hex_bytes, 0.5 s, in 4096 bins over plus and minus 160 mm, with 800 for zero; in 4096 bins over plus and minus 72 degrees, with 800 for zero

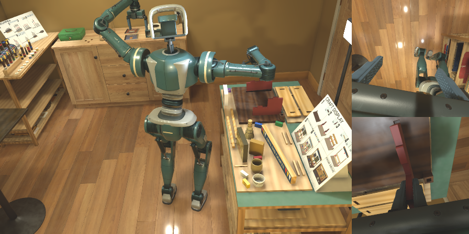R 478 1065 1807, 31 95 -1, 3 0 100, 12. L -318 741 2040, 0 100 0, 95 0 -31, 110. Base. Camera 2014, -5 59 80, 100 9 0

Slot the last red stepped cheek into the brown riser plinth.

84D7EE8757F77F6803F06800800800800800800000800800800
